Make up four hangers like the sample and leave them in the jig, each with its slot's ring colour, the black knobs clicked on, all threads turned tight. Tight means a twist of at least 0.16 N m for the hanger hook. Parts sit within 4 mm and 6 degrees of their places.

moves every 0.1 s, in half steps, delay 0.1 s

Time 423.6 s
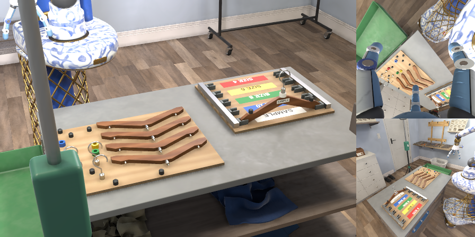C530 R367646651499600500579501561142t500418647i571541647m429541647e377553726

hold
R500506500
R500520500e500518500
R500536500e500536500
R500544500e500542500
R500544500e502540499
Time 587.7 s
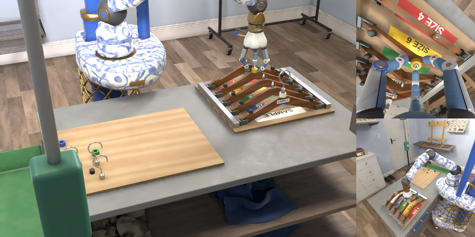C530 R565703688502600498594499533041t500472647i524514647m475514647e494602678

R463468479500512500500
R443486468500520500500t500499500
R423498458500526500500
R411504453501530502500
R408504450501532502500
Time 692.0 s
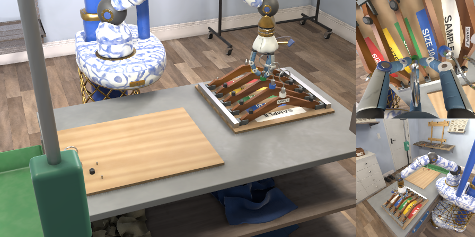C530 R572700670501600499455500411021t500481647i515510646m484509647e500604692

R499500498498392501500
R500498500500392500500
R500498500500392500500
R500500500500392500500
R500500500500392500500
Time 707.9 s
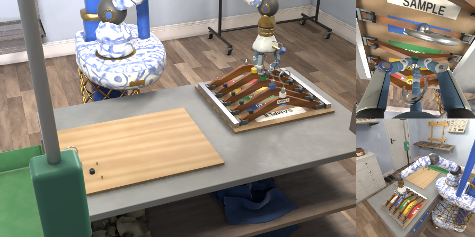C530 R572700670501600499400501499015t500483646i510508646m486510647e502604698

R501498502499414498500t500495500i512505500
R499498498500398500500i509504500m496502500
R499496498498396501500i504501500
R499496498498394501500
R499498498500398500500
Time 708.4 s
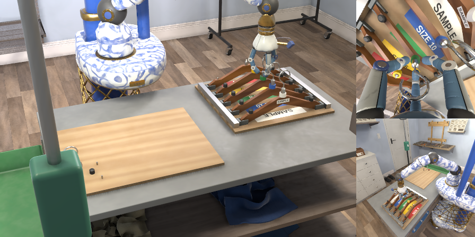C530 R572699671501600498427500431031t500477646i521513646m480512647e500603694

R500498500500412500500
R498496501500430500500
R495492497500460500500
R489484494500486500500
R488476495
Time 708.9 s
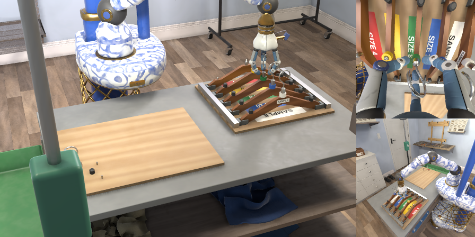C530 R572698670502600499492499400031t500477646i521512646m480512647e498602689

R488470495500502500500
R492466497501508502500
R497464500501514502500
R498470504500524500500
R498476504500534500500
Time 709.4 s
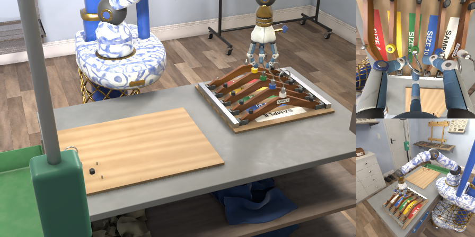C530 R569689669501600499487499401031t500477646i521512646m480512647e495598689

R498486504500538500500
R500496503500538500500
R500500503500536500500
R500500506500536500500
R500500506500536500500
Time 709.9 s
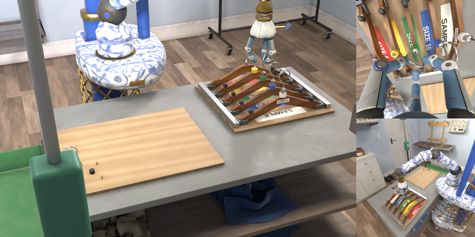C530 R569686670501600499455500411031t500477646i521512646m480512647e494596692

R501500504500536500500t500499500
R500500503500536500500i498500500
R500500503500536500500
R501500504500538500500t500499501
R501500504500538500500
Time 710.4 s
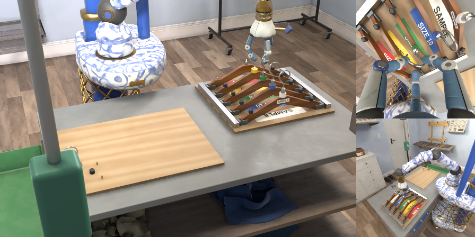C530 R569686671501600499427500432032t500476646i522512646m480512647e495596695

R501500504500536500500i497500500
R503500503500536500500
R503500503500536500500i495501500
R503500503502538499500i494501499
R501500504502538499500i493501499
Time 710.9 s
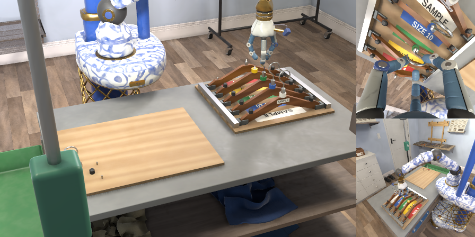C530 R569686672501600498407500462033t500477647i525511648m480512647e496597698

R501500504500538500500t500497500i491501498
R504500505500538500500i490502498
R503500503500534500500i489502497
R501500502500522500500t500497501i488502497
Ri486502496
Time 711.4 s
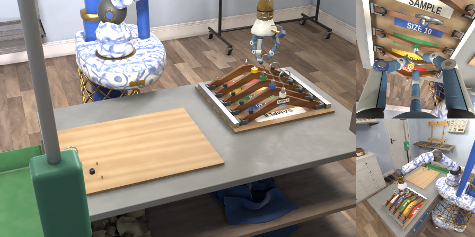C530 R570686674501600498400501496034t500477646i527510648m480512647e497597701

hold
Rt500496502i483502496
Ri482502495
Ri481502495
Rt500495501i480502494
Ri479502494
Ri478502494
Ri477502493
Rt500494502i476503493
Ri476503492
Ri475503492
Ri474503492
R499500498502502499500t500490502i476505492m497501500
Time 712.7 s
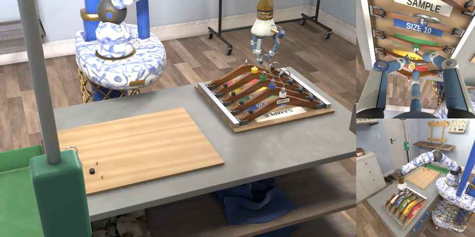C530 R570686674501600498400501498034t500477646i527509647m480512647e497597701

R499500496500488500500t500488502i476506492m496502500
R499500496500474500500t500487502
R497500497500468500500t500487502i477508491
R497500497500466500500t500487502i479507492
R500498497500464500500t500488502
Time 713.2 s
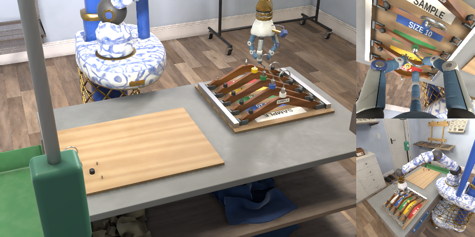C530 R569686672501600499403501476037t500470647i514518644m476514647e496597699

R500496497498464501500t500500501i496500498
R497484497500464500500t500507499i514497506
R496474498500464500500t500508499i519496507
R492460494500478500500i518496506
R488452489500492500500i510501503
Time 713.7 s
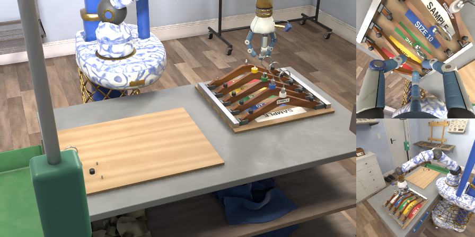C530 R569682672501600499417500444038t500470647i516516645m476514647e494595697

R472468477500496500500i506499502
R451492463500496500500e466472479
R434506449501494502500i501498500
R423514437501492502500
R418516434500490500500
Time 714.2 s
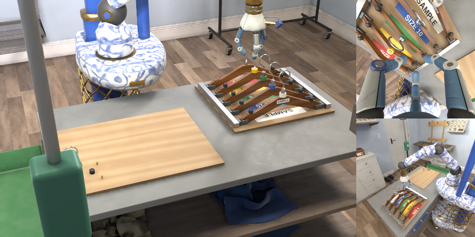C530 R556678662501600499420501440041t500471647i525514647m476514647e486588693

R417516432500490500500
R418518434498490501500
R418518434500490503500
R418516434501492502500
R418516434500492500500
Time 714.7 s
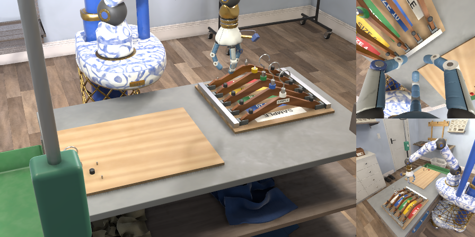C530 R533683643501600499426500432040t500471647i525514647m476514647e475581686

R418516434500490500500
R418518434498490501500
R418518434498492501500
R418516434500492500500
R418516434500490500500
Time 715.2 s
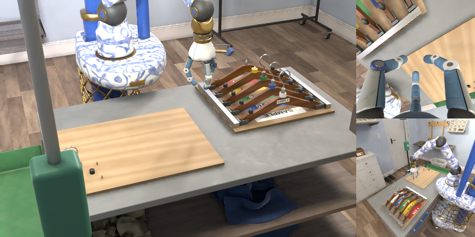C530 R510688625501600500432500426040t500471647i525514647m476514647e466580678

R418516434498490501500
R418516434498490501500
R418518434500492500500
R418518434500492500500
R418516434498490501500
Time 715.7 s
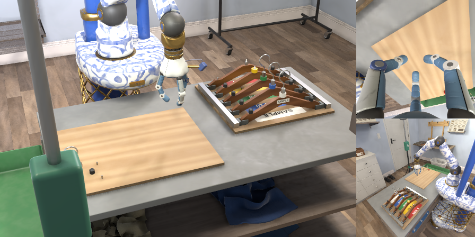C530 R487693606501600500439501420040t500471647i525514647m476514647e459582668

R418516434498490501500
R418518434500490500500
R418516434500492500500
R418516434498492501500
R418518434498490501500
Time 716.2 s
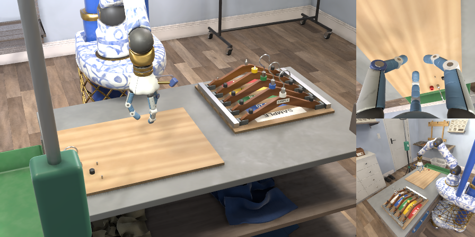C530 R463697588501600501447501415040t500471647i525514647m476514647e451588655

R418518434500490500500
R418516434497490500500
R418516434497490500500
R418518434498492501500
R419518435498492501500
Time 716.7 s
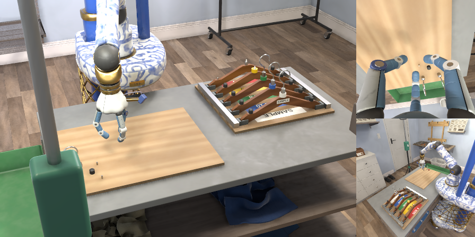C530 R440702569501600500455501410040t500471647i525514647m476514647e441599642

R427518441498492501500
R439522452497492500500
R461532468497494500500
R481536485500496500500
R496522495
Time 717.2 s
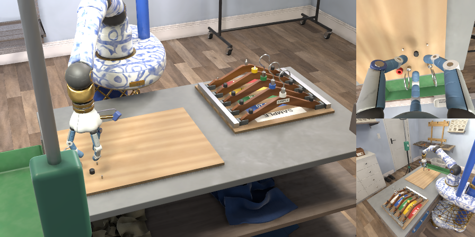C530 R424709557500600501462501408040t500471647i525514647m476514647e431614632

hold
R500500500
hold
hold
hold
R501520502t500504500i497499500m503498500
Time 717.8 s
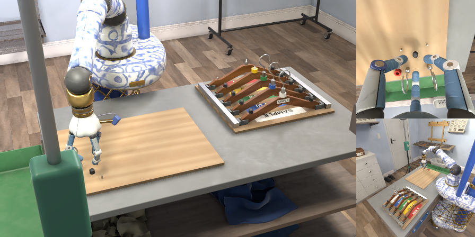C530 R424711556500600501462501407040t500471647i525514647m476514647e431617631

R501542502t500506500i495498500m504497500
R502548499498498501500t500506500i495498500m504497500
R500542500t500506500i495497500m505497500
R500530500t500506500i495497500m505498500
R500518500t500506500i495497500m505498500
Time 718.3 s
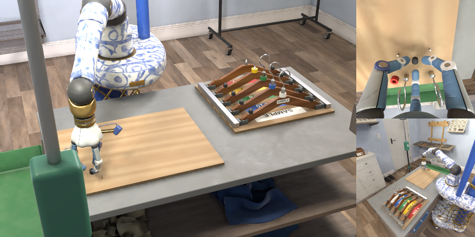C530 R424721556500600500463500407029t500478647i520512647m480511647e431621629

R500508500t500506500i495497500m505497500
R500502500t500506500i495497500m505497500
Rt500506500i495497500m505497500
Rt500506500i495497500m505497500
Rt500503498i496497498m504497498
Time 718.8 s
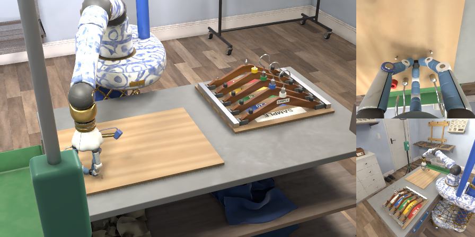C530 R424724556500600500463500407013t500487647i513508647m487508647e431623628

Rt500506496i492495495m508495495
R501498502t500509494i488493492m512493492
R507478508500498500500
R517462517500492500500
R535468533500482500500
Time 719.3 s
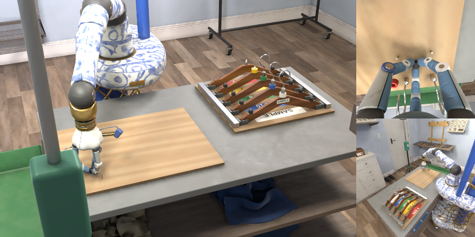C530 R424722557500600500464500407011t500488646i512507647m488507647e431621629

R551482551500474500500i489494494
R561490563500468500500
R568492568502466499500
R569490570502464499500
R569490572501464502500
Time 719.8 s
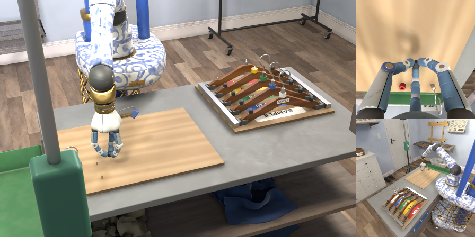C530 R439716571500600499488499401011t500488646i512507647m488507647e437605637

R569492572501464502500
R566492572503464500500
R565490574502464499500
R563490575502464499500
R562492576503464500500
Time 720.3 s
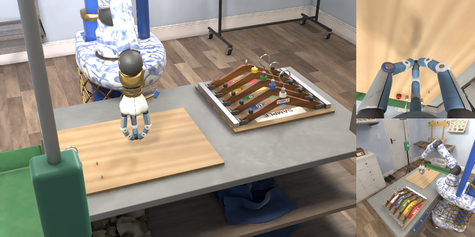C530 R458714592500600499523499403011t500488646i512507647m488507647e444593647

R559492576501466502500
R559490579500464500500
R557490580502464499500
R556492579503464500500
R556492579503464500500
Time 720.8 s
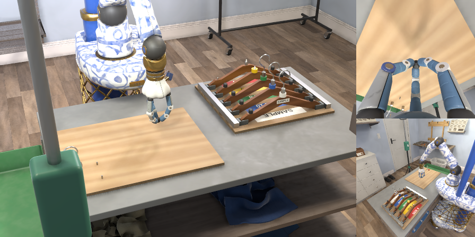C530 R475711613500600499556499417011t500488646i512507647m488507647e450585658

R557490580502464499500
R557490580500466500500
R557492580500464500500
R557492580503464500500
R556492579503464500500
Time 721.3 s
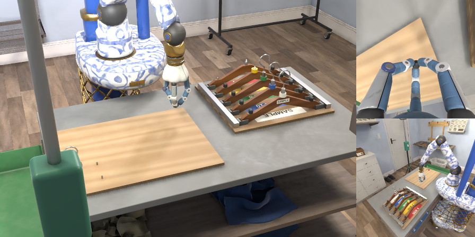C530 R491709636500600499581499441011t500488646i512507647m488507647e456580668

R556492579500464500500
R554492580500464500500
R556494582502466499500
R554494580502466499500
R554494580502464499500
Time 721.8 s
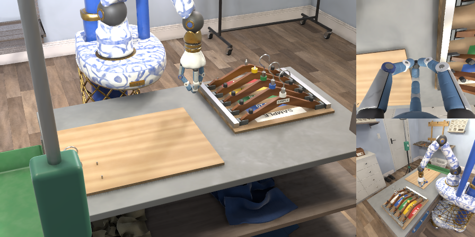C530 R507707658500600499596500472011t500488646i512507647m488507647e463578677

R554494580501464502500
R554494580501464502500
R554494580502464499500t500508496i488495494
R553494579502464499500
R546500571502466499500
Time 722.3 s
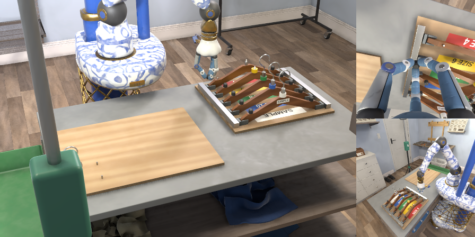C530 R522705681500600499600500507011t500488646i512507647m487507647e471580684

R540506558502470499500
R525518537500476500500
R510526515500484500500
R501518504502492499500
R500506500
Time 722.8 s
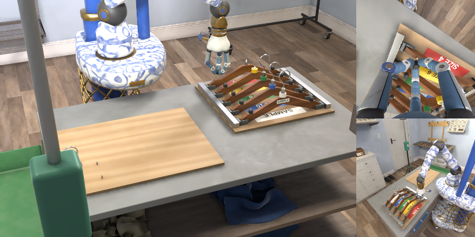C530 R531709694499600500595501532011t500488646i512507647m487507647e479584686

R500500500
hold
hold
hold
Ri489494494m513495493
hold
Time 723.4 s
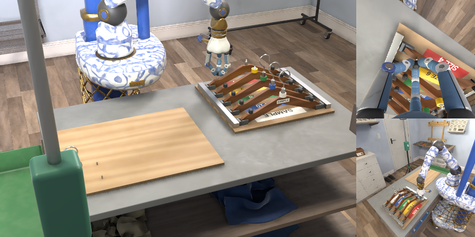C530 R531710694500600500594500533011t500488646i512507647m487507647e480585686

hold
R498508501499500498500
R498514504
R498514504500500497500
R498510501
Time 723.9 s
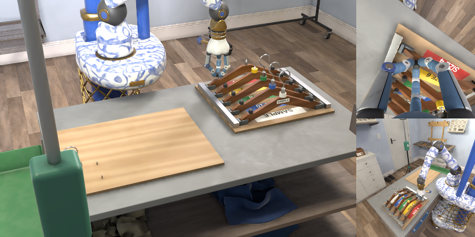C530 R531711695500600500594500533011t500488646i512507647m488508646e481585686

R500508500
R500506500
hold
Rm511493494
R500500500
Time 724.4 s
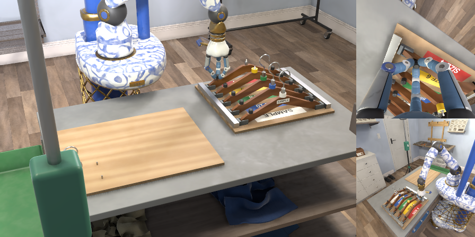C530 R531713695502600500594499533011t500488646i512507647m488508646e482586686

hold
hold
R500504500
R500510500
R500514500
R500514500
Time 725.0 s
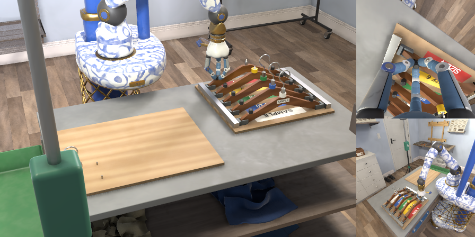C530 R531715695502600500594499533011t500488646i512507647m488507646e482587686

R500512500
R500510500
R500502500
R500494500
R500488500
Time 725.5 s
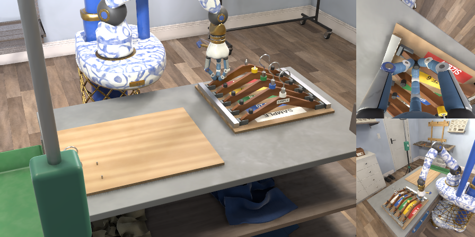C530 R531715695502600500594499533010t500488646i512507646m488507646e483587686

R500486500t500507497m512495494
R500490500
hold
hold
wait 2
R500506500t500504498i494497497m506497497
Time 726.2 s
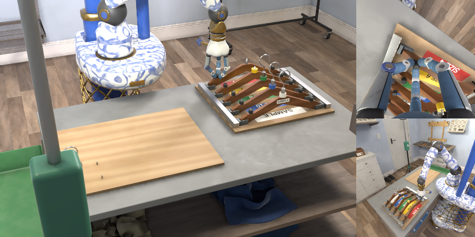C530 R531713695502600500594499533011t500488646i512507646m488507647e481586686

R499512498t500500499i499500500m501500500
R500508500t500499500i501500500m499500500
Rt500498500i501501500m499501500
Rt500498500i502501499m498501499
R499496498t500497500
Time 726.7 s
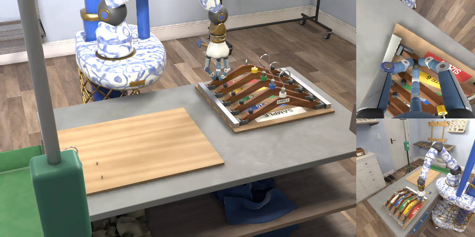C530 R531715695502600500594499533015t500486646i514508647m486508647e482587686

R499490498t500491500i507504500m493504500
R497482500t500486500i511506500m489507500
R492472494500502500500t500485500i512507500m488507500
R483464483498506501500
R463474464498512501500
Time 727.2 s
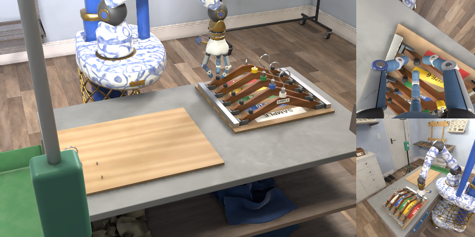C530 R531712695502600500594498533034t500475646i521512646m478513646e479584686

R446490444500516500500
R432498432501520502500
R427498426501524502500
R426498424500524500500
R424498426500524500500
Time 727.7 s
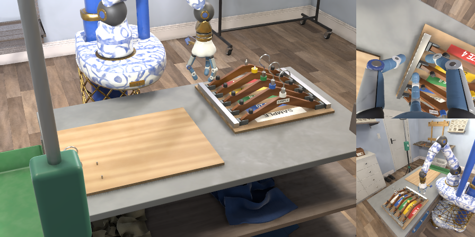C530 R515707679501600500599499516049t500467646i528516646m472516646e467578682

R424498426498524501500
R424498426500524503500
R423500424500524503500
R424498423500524500500
R426498424500524500500
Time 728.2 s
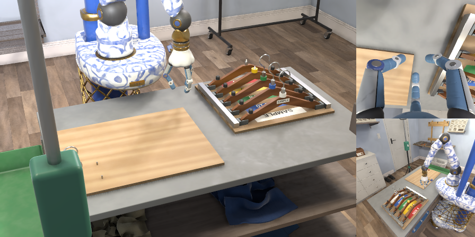C530 R493707658501600500600499493049t500467646i528516646m472516646e454575677

R426498424498524501500
R426498424498522501500
R424498426498522501500e459506472
R426498424498524501500e459508472
R426498424498524501500e466510474
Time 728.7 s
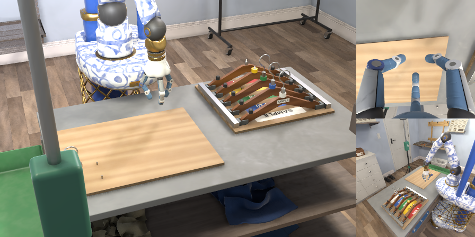C530 R472706636501600500596499471049t500467646i528516646m472516646e443575670

R426498424500524500500e469512474
R424498426500524500500e469514474
R424500426500524503500e469518471
R426498424500524503500
R426498424498524501500
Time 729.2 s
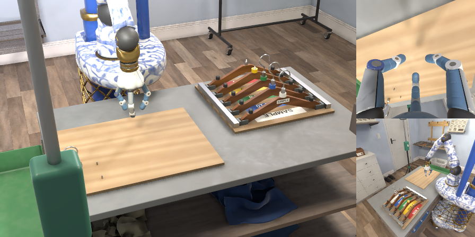C530 R451706615501600500586500449049t500467646i528516646m472516646e433579662

R426498424498524501500
R426498424498522501500
R426500424499522498500
R424500426499524498500
R424498426498524501500
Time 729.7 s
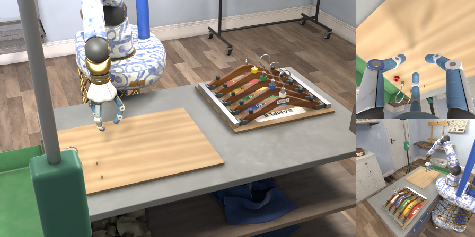C530 R430706594501600500572500431049t500467646i528516646m472516646e424587653

R426498424498524501500
R427500426498524501500
R435504435498522501500
R448508447498518501500
R468522467498514501500
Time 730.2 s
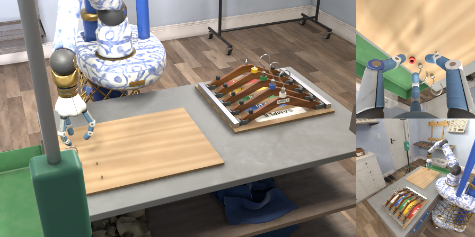C530 R409706574500600501555500416049t500467646i528516646m472516646e416600642

R484532485498512501500
R495520494
R499506498
hold
hold
